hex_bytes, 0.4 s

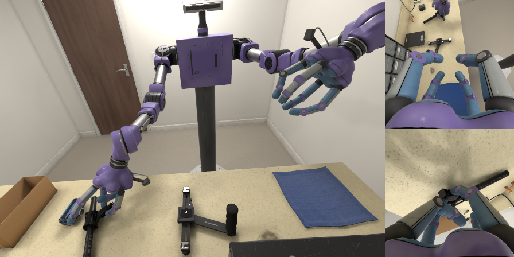R -361 556 380, -40 86 -31, -58 -50 -64, 56, tips 0 34 121, 18 -1 181, 0 109 179, -18 -1 181. L 264 231 481, -74 67 -6, -44 -41 80, 50, tips 0 35 179, 34 0 178, 0 -34 178, -34 0 178. Camera 600, -4 53 85, 100 8 0

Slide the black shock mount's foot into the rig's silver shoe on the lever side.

7C19925547FF7F37F3B648008008008008008008008008008008008007FF8007FF800800800BE6800800800800800800800800800800800800
